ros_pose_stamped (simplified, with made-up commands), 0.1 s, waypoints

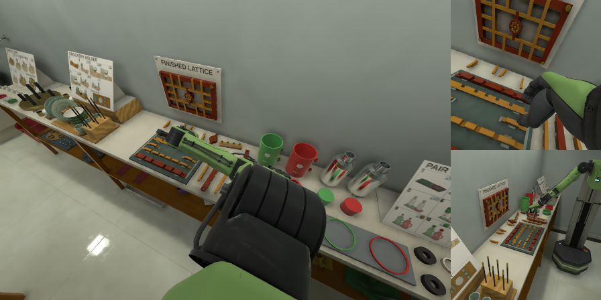R 502 -514 135, 29 -3 -96, -5 -100 2, 35, tips 15 22 125, 24 72 126, 6 72 126, -10 40 66. Base. Head -65 48. Camera 84 -72 744, 28 -61 -74, -91 -42 0
pose: {position: {x: 0.5025, y: -0.5140, z: 0.1347}, orientation: {x: 0.989, y: -0.022, z: 0.147, w: 0.013}}
gripper: {position: 0.0352}
thumb: {thumb_x: 0.0149, thumb_y: 0.0217, thumb_z: 0.1245}
index: {index_x: 0.0240, index_y: 0.0717, index_z: 0.1258}
middle: {middle_x: 0.0061, middle_y: 0.0720, middle_z: 0.1255}
ring: {ring_x: -0.0097, ring_y: 0.0403, ring_z: 0.0661}
base: {forward: 0.0000, left: 0.0000, turn_left: 0.000}
head: {pan: -1.134, tilt: 0.837}

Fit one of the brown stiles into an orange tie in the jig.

pose: {position: {x: 0.4723, y: -0.5070, z: 0.1092}, orientation: {x: 0.977, y: 0.148, z: 0.141, w: 0.054}}
gripper: {position: 0.0350}
thumb: {thumb_x: 0.0150, thumb_y: 0.0213, thumb_z: 0.1245}
index: {index_x: 0.0240, index_y: 0.0725, index_z: 0.1258}
middle: {middle_x: 0.0061, middle_y: 0.0729, middle_z: 0.1256}
ring: {ring_x: -0.0097, ring_y: 0.0399, ring_z: 0.0657}
base: {forward: -0.0008, left: 0.0000, turn_left: 0.000}
head: {pan: -1.131, tilt: 0.838}
